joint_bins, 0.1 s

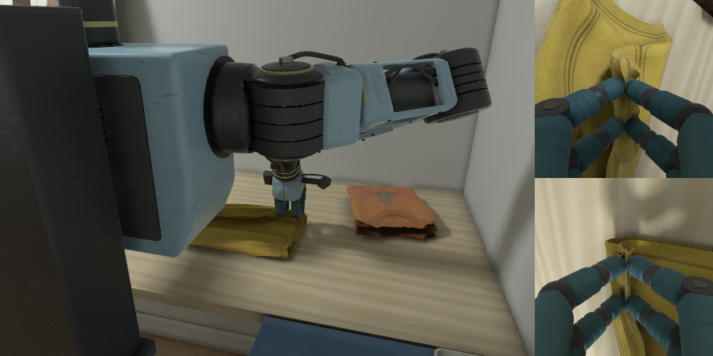R joints 95 50 -120 130 -135 66 94, 436 -156 52, 46 2 -89, -89 -1 -46, 0, tips 19 -6 132, 19 9 131, -19 8 131, -19 -6 132. L joints 101 20 -118 124 -105 95 128, 370 130 86, 29 44 -85, 84 30 44, 0, tips 17 8 131, 19 -8 131, -19 -7 131, -19 8 131. Torso joints 679. Base. Camera -358 -349 465, 88 28 -38, 30 -95 -2

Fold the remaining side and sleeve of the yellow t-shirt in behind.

127 127 128 128 126 129 129 0 128 128 128 128 128 128 128 128 128 128 128 128 128 128 128 126 127 127 126 0 128 128 128 128 128 128 128 128 128 128 128 128 128 128 128 128
